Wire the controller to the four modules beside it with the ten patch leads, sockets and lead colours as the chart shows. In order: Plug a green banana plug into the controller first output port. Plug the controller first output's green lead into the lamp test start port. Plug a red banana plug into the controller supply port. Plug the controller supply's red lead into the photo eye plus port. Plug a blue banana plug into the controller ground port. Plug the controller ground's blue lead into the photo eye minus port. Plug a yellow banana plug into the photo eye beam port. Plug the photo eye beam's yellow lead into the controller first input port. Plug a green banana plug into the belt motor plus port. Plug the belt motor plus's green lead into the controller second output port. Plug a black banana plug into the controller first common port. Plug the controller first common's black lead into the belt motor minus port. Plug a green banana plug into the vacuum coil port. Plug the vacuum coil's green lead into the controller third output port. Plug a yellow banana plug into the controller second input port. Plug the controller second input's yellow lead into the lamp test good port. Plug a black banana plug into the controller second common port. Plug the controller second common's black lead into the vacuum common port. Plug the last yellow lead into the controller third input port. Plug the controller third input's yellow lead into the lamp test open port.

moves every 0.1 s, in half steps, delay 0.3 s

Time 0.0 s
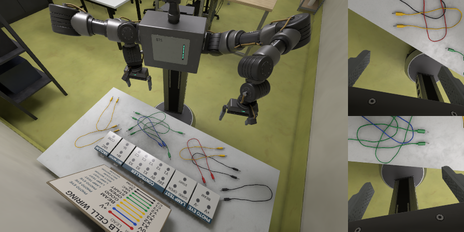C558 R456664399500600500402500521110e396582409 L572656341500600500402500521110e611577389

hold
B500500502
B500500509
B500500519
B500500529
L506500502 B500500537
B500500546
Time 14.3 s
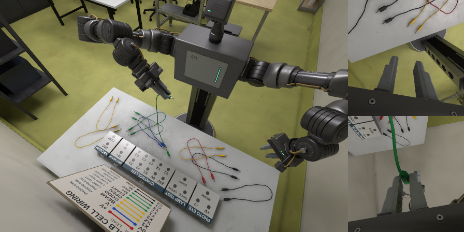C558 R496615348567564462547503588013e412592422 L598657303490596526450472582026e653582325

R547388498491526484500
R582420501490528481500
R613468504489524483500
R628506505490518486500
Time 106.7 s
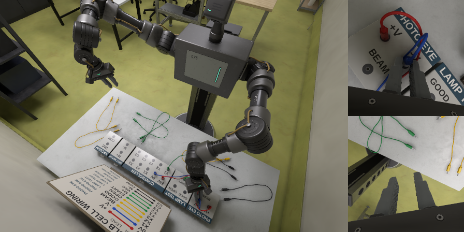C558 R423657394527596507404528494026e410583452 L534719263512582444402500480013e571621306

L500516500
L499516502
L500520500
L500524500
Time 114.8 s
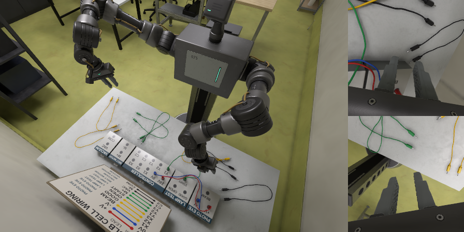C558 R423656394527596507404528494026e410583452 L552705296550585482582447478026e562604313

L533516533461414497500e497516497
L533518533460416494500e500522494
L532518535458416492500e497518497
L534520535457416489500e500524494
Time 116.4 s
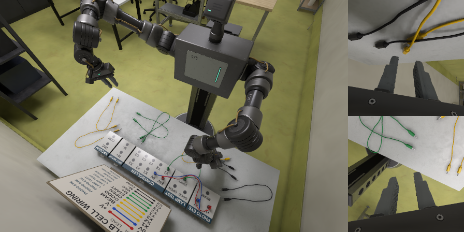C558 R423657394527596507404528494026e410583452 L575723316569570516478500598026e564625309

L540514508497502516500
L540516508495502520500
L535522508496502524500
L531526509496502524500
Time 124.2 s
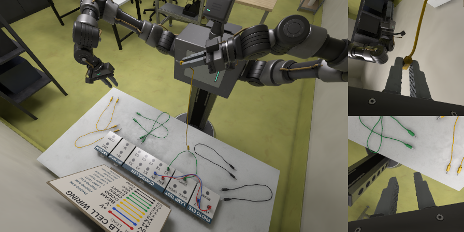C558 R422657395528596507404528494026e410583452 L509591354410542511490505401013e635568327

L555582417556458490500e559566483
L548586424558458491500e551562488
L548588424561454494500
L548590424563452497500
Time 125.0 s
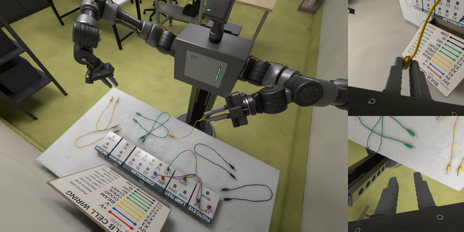C558 R423657394527596507404528494026e410583452 L533625319412547495541571443013e658596320

L528588438567444509500e512544496
L526588439566442511500
L523586442567440513500
L520584443567440515500
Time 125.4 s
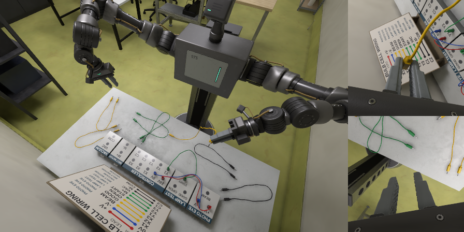C558 R423657395527596507404528494026e410583452 L539643305415550485550586500013e662606319

L514582448566440517500
L514586450565438519500
L511584451564438523500e484532484
L511586451563438526500
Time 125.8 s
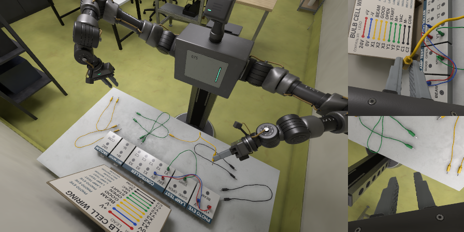C558 R423656394527596507404528494026e410583452 L544661293418552474530576558013e662615316

L510586453560438528500
L510594455560438529500
L509598457555442530500
L508606460543454524500e472558484
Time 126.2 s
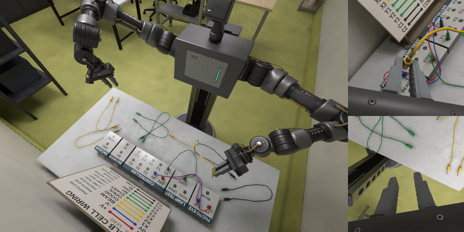C558 R423657394527596507404528494026e410583452 L546679283424553463486542590013e659623313

L506608464528470516500e472554484
L504600476514486509500e474554489
L502582488e479548493
L501544496
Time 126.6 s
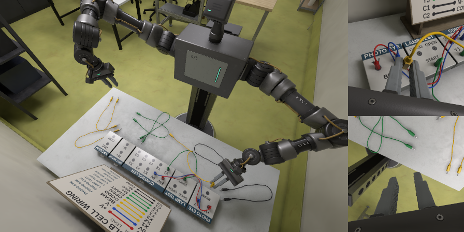C558 R423656394527596507404528494026e410583452 L547700274429555455449504586013e653634309

L500516500498500499500
hold
hold
L500500500
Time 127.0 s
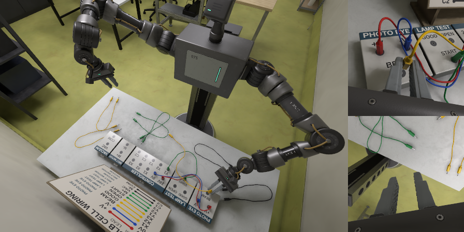C558 R423657394527596507404528494026e410583452 L548714271430554454445499584013e650641308

hold
hold
hold
L500504500
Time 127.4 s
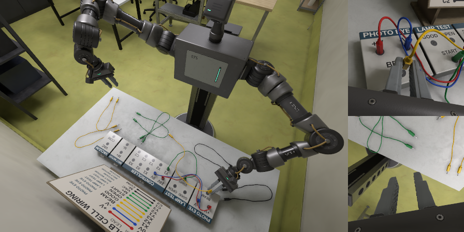C558 R423657394527596507404528494026e410583452 L548714271430554454445500584013e650641308

L500508500
L500512500
L500512500
L500512500
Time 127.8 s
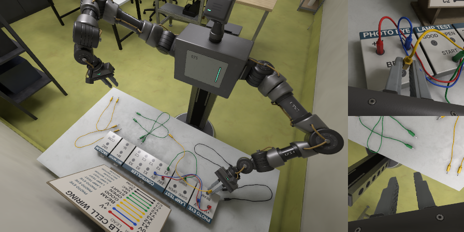C558 R423657394527596507404528494026e410583452 L548714271430554454445500584013e650641308

L500512500
L500512500
L500512500
L502514501
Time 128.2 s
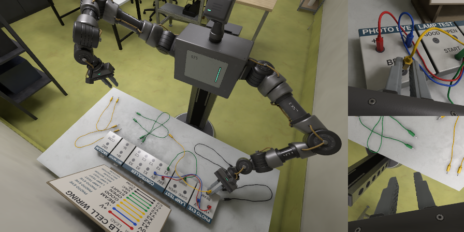C558 R423657394527596507404528494026e410583452 L548717271430554454445500584013e649643308

L500518500
L500524500
L500528500
L499502497503500499500
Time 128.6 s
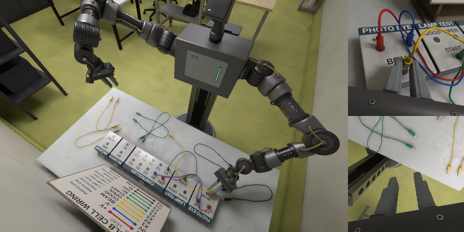C558 R423656395527596507404528494026e410583452 L548717271429553453445500584013e649644308

L499504497503500497500
hold
hold
hold
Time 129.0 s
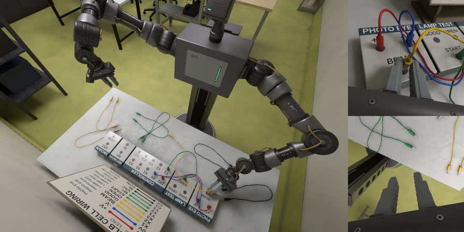C558 R423657395527596507404528494026e410583452 L548718271429553454445500583013e650644309

hold
L498496499501500498500
L498494499
L498494499
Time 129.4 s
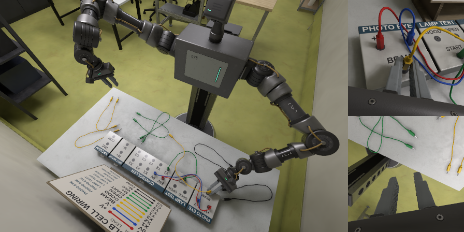C558 R423656395527596507404528494026e410583452 L548718271430554454445500583013e649644308

hold
hold
hold
hold
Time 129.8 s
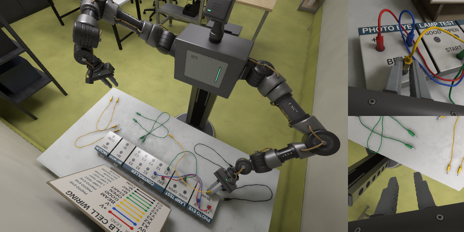C558 R423657394527596507404528494026e410583452 L548717271430554454445500583013e649643308

hold
L500498500
L500494500
L500492500
L500494500
L500496500
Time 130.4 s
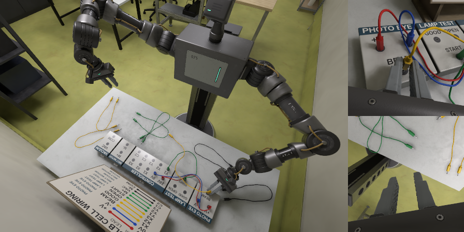C558 R423657394527596507404528494026e410583452 L548717271430554454445500583013e649643308

L500496500
hold
hold
hold
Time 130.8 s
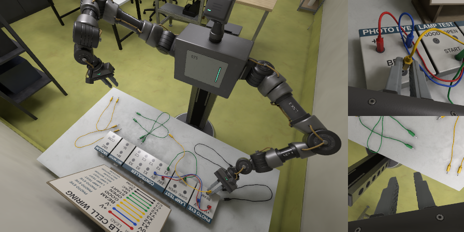C558 R423657394527596507404528494026e410583452 L548716271430554454445500583013e650642308

L500502500504500495500
L497504501510500482500
L498504499511500481500
L498506499507500487500
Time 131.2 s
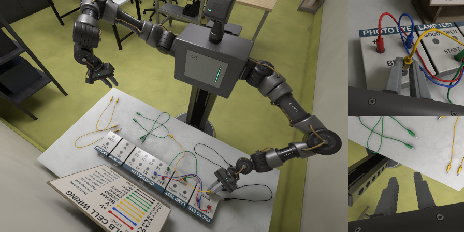C558 R423657394527596507404528494026e410583452 L548716271431556454445500583013e650642308

L500512500
L500512500
L502512501
L502512501
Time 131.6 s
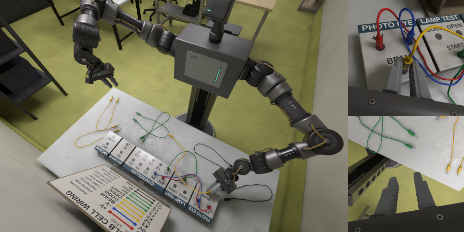C558 R423657394527596507404528494026e410583452 L547717271436564457445501584013e646639306

L502514501
L500516500
L500520500e491504497
L502516501e494504498
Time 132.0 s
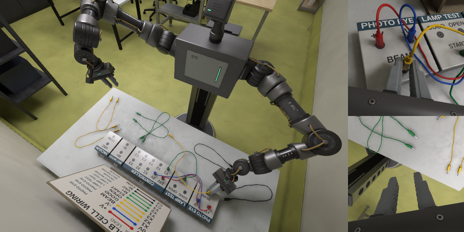C558 R423656395527596507404528494026e410583452 L548719271436563457445501583013e646640306

L502520501e492506497
L502524501
L500526500
L500526500
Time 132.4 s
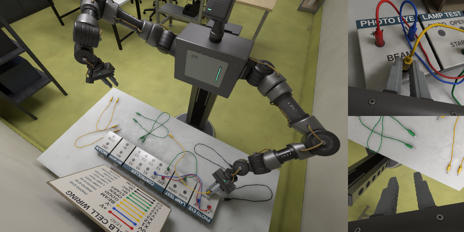C558 R423657395527596507404528494026e410583452 L548720271435563457445501583013e645641306

L501502498501500498500
hold
L500502500
hold
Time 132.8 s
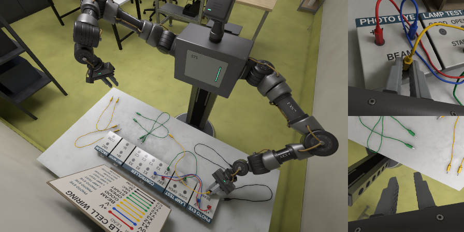C558 R423656395527596507404528494026e410583452 L548721271435562457445501583013e645642306

hold
hold
L502500501503500499500
L502498501
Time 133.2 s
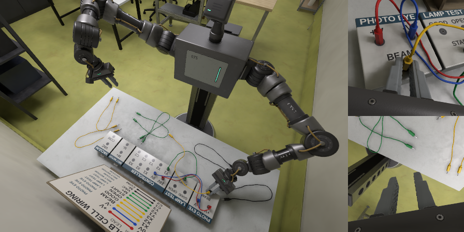C558 R423656395527596507404528494026e410583452 L548721271435563457445501583013e645641306

hold
hold
L501498503501500498513
hold
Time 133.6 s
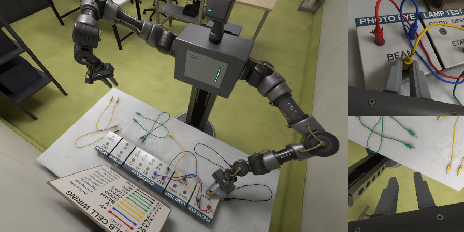C558 R423657394527596507404528494026e410583452 L547721271436564457445500583013e645641306

hold
hold
L502494501
L517472512
L534448525498502499500
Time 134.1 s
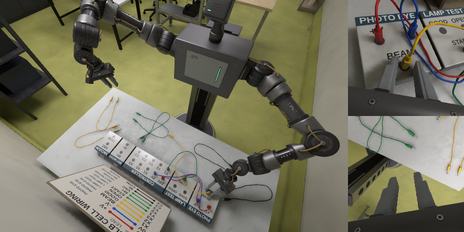C558 R423656394527596507404528494026e410583452 L548721271436564458445500583026e645640306

L537428540493512495500
L527424550485528488500e551450524
L509438552474550478500
L492462548464566470500
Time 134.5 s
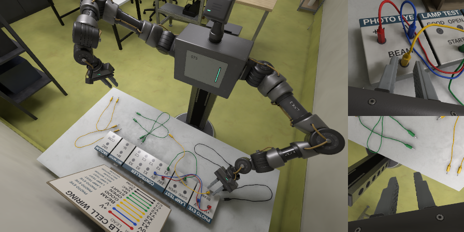C558 R423657394527596507404528494026e410583452 L552714274436564458446501584026e653636310

L480482546458576470500
L475490546456580474500e493494495
L474496548455582478500e484498490
L474498550454580480500e479494488
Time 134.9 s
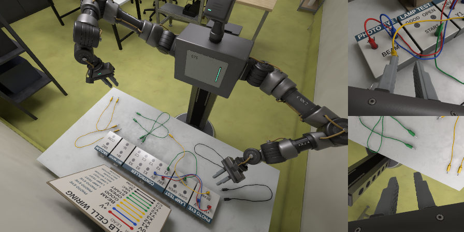C558 R423657395527596507404528494026e410583452 L553703285433567468481526595026e657628311

L470502549452580485500e474486484
L467506552453582488500e468490482
L463504551453582494500e466490482
L464512553455582497500
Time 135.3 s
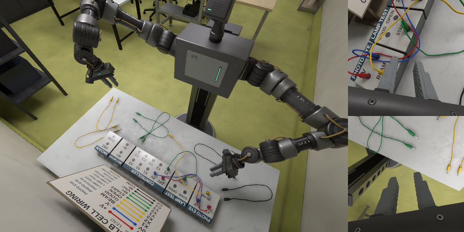C558 R423657394527596507404528494026e410583452 L548702295430570485538554575026e653627309

L462508552453582500500
L464512553454580505500
L462514554452580509500
L462514554453580513500e447500481
